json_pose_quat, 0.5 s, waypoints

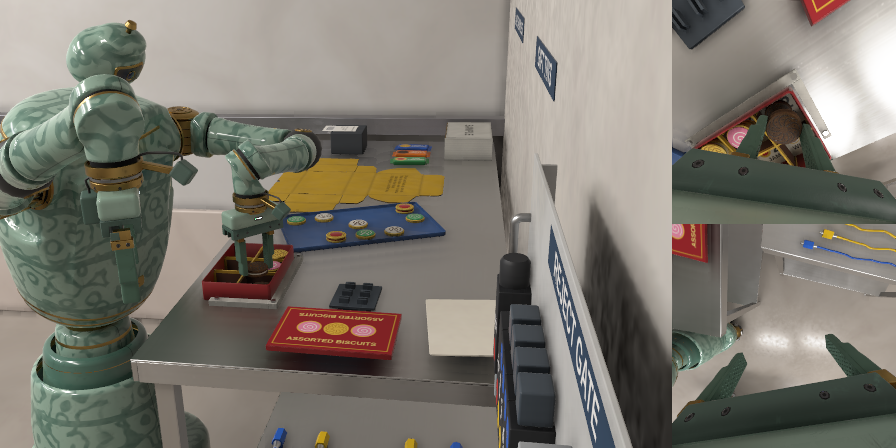R 641 -437 269, 0 1 -100, 71 -70 -1, 110. L 490 21 68, 0 0 -100, -41 -91 0, 46. Base. Camera 1315 -1042 651, -48 80 -35, 86 50 -3
{"right": {"position": [0.641, -0.437, 0.269], "rotation": [0.004, -0.922, -0.387, -0.001], "gripper": 0.110}, "left": {"position": [0.490, 0.021, 0.068], "rotation": [0.001, -0.977, 0.212, 0.000], "gripper": 0.046}, "base": [0.000, 0.000, 0.000]}

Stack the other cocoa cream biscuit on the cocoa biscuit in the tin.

{"right": {"position": [0.641, -0.437, 0.268], "rotation": [0.001, -0.922, -0.387, -0.004]}, "left": {"position": [0.489, 0.023, 0.043], "rotation": [-0.005, -0.976, 0.216, -0.003], "gripper": 0.043}}
